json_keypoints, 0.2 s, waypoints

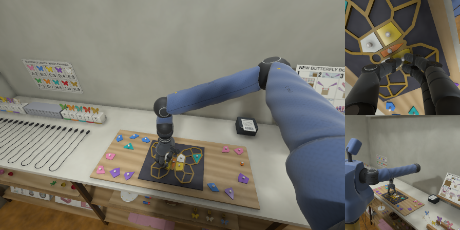R 647 -149 48, 0 0 -100, -50 87 0, 2, tips 0 -13 176, 15 12 178, -15 10 177. Head -17 38. Camera 140 -31 791, 75 -23 -62, -29 -96 0
{"arm": {"points": [646.9, -149.3, 168.2, 652.4, -158.4, 48.2, 641.5, -139.3, 48.2], "thumb": [0.0, -13.4, 176.2], "index": [15.2, 12.5, 178.2], "middle": [-15.2, 9.6, 176.9]}, "head": [-0.298, 0.668]}

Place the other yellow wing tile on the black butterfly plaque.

{"arm": {"points": [647.2, -148.6, 167.4, 654.9, -161.6, 47.4, 639.9, -135.9, 47.3], "thumb": [0.0, -17.9, 176.5], "index": [15.2, 16.8, 178.4], "middle": [-15.2, 13.8, 176.9]}, "head": [-0.285, 0.668]}
